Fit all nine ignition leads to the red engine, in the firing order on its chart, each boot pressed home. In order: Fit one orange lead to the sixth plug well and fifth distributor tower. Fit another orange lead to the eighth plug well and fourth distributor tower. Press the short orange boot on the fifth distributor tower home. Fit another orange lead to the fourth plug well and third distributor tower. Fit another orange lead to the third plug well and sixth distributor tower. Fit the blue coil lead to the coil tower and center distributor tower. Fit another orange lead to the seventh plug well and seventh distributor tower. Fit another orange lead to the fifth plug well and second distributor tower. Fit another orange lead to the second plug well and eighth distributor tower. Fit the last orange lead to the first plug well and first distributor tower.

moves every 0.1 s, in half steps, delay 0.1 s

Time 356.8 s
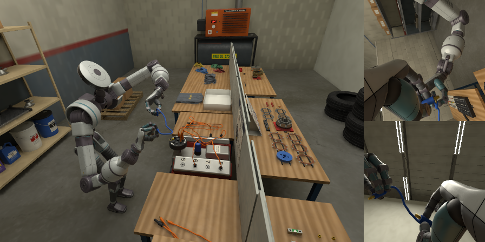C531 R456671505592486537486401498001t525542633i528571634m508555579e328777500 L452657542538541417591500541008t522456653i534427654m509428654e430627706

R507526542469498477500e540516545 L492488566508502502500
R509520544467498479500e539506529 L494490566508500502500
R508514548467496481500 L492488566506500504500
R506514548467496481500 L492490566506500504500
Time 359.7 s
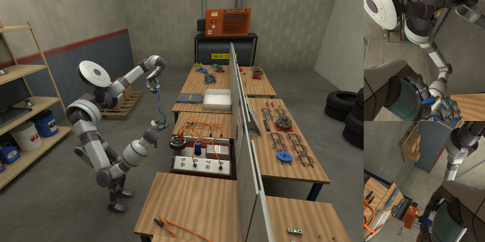C531 R461695564571512569430500571001t525542634i528570634m508555579e361755488 L443647609532564430591500541008t522456653i534427654m509428654e401636750

R500498502
hold
hold
hold
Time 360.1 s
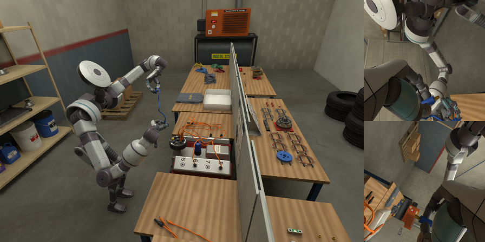C531 R461694564571512570430500571001t524542634i528571634m508555579e362755488 L443647609532564430591500541008t522456653i534427654m509428654e401636750

Rt501505497i500496498
Rt501500500i500499500
Rt500499500i500501500
hold
Rt500499500i500502500
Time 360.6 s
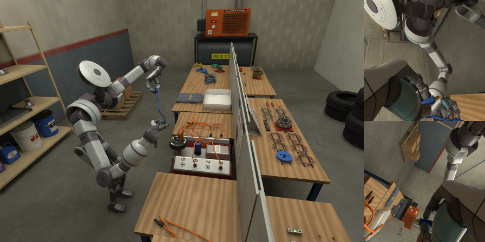C531 R461694564571512569430500571002t525541634i528571634m508555579e362755488 L443647609532564430591500541008t522456653i534427655m509428654e401636750

Rt500497500i500504500m500499503
Rt500495500i499507501m500500507
Rt499492500i498510501m500499510
Rt500491501i498511501m500499509
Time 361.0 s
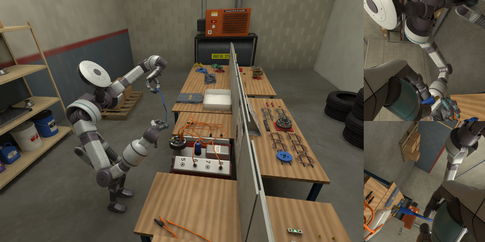C531 R461694564571512569430499571008t525538634i527577635m508555583e362755488 L443647609532564430591500541008t522456653i534427655m509428654e401636750

Rt500494500m500500507
hold
hold
R490498490m500500501
